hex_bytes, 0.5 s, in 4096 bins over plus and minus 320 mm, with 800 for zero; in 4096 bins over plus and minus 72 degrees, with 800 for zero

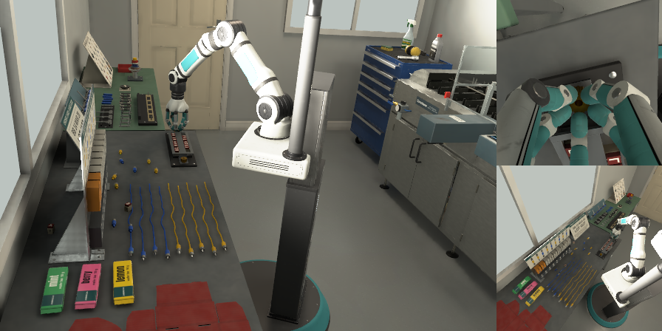R -277 836 2154, 0 100 0, 57 0 -82, 18, tips 0 -17 146, 15 -5 146, 10 14 147, -10 14 146, -16 -5 146. Base. Camera 883, 4 42 90, 100 -8 0

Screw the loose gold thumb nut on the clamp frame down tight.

7FD7FF8117FA7FCD67E3C8008008008087FA802800800800800800800800800800800800800
